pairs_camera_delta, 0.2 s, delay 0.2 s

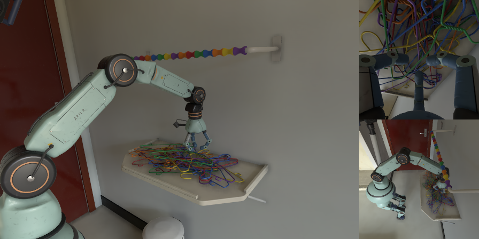R 78 135 1001, 7 96 29, 73 -24 64, 33, tips 0 -29 133, 20 11 133, -20 11 133. Base. Camera 490, -7 -96 -27

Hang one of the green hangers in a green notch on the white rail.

position x=+1 y=+1 z=+3 rotation rx=+0.1 ry=+1.0 rz=+0.3 grip=-11 thumb thumb_x=+0 thumb_y=+10 thumb_z=+0 index index_x=-3 index_y=-1 index_z=+0 middle middle_x=+3 middle_y=-1 middle_z=+0 | base forward=+0 left=+0 turn_left=+0.0
